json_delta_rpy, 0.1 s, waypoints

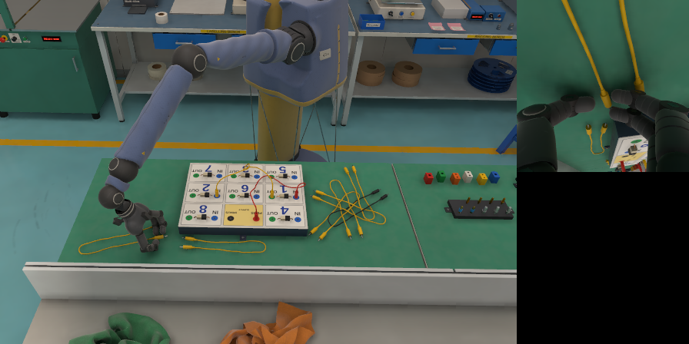R 290 -1133 9, 23 36 -91, -63 76 14, 22, tips 0 -23 158, 15 22 160, -15 21 160. Base. Camera 1166 -1551 1194, -50 53 -68, 71 70 2

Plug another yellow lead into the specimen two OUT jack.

{"arm": {"position": {"x": -0.1, "y": 0.2, "z": 0.2}, "grip": 0.08, "thumb": {"thumb_x": 0.0, "thumb_y": 4.9, "thumb_z": 0.0}, "index": {"index_x": 0.0, "index_y": -4.9, "index_z": 0.0}, "middle": {"middle_x": 0.0, "middle_y": -4.9, "middle_z": 0.0}}}
